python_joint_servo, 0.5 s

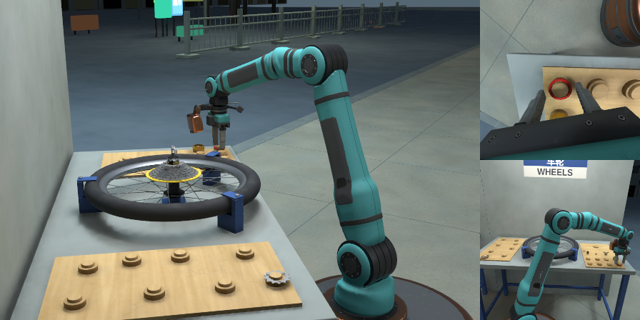R joints 69 16 92 0 71 -77, 326 -699 37, 0 0 -100, -13 99 0, 58. Camera 884 1358 601, -29 -92 -28, -95 30 0
arm.servo_j([1.208, 0.286, 1.613, 0.000, 1.242, -1.343])
arm.gripper.move(0.058)

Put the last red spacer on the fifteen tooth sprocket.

arm.servo_j([1.208, 0.289, 1.618, 0.000, 1.235, -1.343])
arm.gripper.move(0.034)
